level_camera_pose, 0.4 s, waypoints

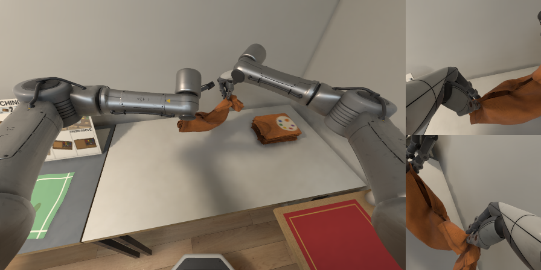R 115 419 664, 13 99 11, -71 2 71, 0, tips 17 41 135, 26 55 136, 7 57 136, -11 52 130. L -76 433 537, 8 99 6, 59 0 -81, 0, tips 17 -40 135, 25 -55 136, 7 -57 136, -11 -52 131. Base. Head 0 46. Camera 641, 0 72 69, 100 0 0
R529605416513599511429502571000t500500500i500500500m500500500r500500500 L481608384508599506559500419000t500500500i500500500m500500500r500500500 B500500500 E500500

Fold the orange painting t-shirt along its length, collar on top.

R531607413514599510433502574000t502520492i496489496m499494497 L481610386509599506555500417000t502482493i497510496m500506497
